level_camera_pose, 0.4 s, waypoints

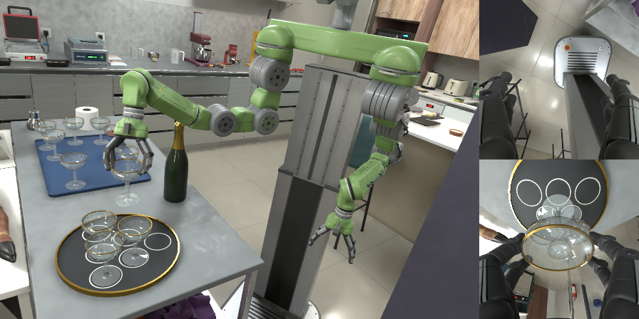R -272 477 877, -1 94 -34, 100 0 -4, 82, tips 19 -51 147, 18 47 146, -18 45 146, -18 -49 147. L 441 739 940, 0 100 0, -87 0 49, 126, tips 18 74 147, 18 -74 147, -18 -74 147, -18 74 147. Base. Camera 744, 6 42 91, 99 -14 0
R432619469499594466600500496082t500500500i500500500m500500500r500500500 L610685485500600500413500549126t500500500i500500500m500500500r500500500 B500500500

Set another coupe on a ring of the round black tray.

R432638469499594466600500496068t500511500i500479498m500480498r500525498
